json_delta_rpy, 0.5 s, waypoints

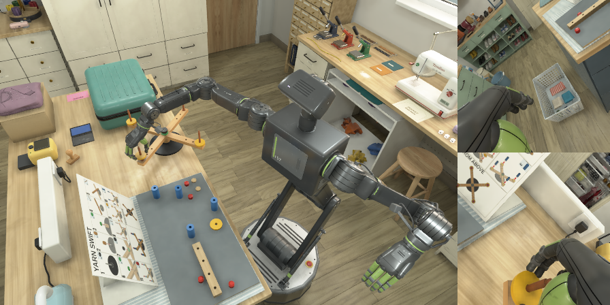R 480 -550 113, -1 -1 -100, 100 -7 -1, 44, tips 14 13 125, 24 73 125, 6 72 126, -10 42 59, -22 40 54. L 200 473 206, 0 1 -100, -98 17 0, 96, tips 15 12 123, 21 -106 124, 4 -106 125, -13 -107 122, -28 -104 102. Base. Camera 814 460 1150, -46 -52 -72, -75 66 0

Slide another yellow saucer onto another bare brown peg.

{"right": {"position": {"x": -0.3, "y": 0.1, "z": -21.5}, "rotation": {"roll": 0.0, "pitch": -0.1, "yaw": 0.0}, "grip": 0.31, "thumb": {"thumb_x": 0.5, "thumb_y": 6.5, "thumb_z": -0.6}, "index": {"index_x": -0.9, "index_y": -2.6, "index_z": -0.9}, "middle": {"middle_x": -0.2, "middle_y": -2.4, "middle_z": -1.3}, "ring": {"ring_x": -0.1, "ring_y": 0.2, "ring_z": -0.2}, "little": {"little_x": 0.4, "little_y": 0.0, "little_z": -0.1}}, "base": {"forward": 0.0, "left": -0.1, "turn_left": 0.0}}
